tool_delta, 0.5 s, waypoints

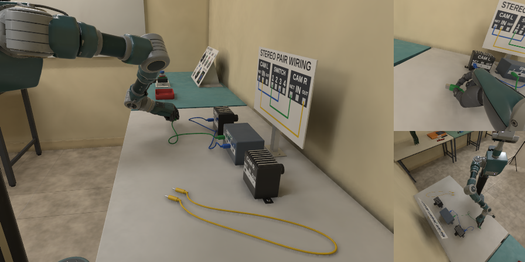R -116 432 1213, 26 85 46, 96 -28 -3, 0, tips 25 51 119, 22 72 127, 5 40 64, -10 37 59, -21 38 54. Base. Camera 463, 0 37 93, 100 0 0

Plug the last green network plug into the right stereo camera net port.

R477566439512492531500t500510495i499487498m500500500r499500501l501500501 B500500500
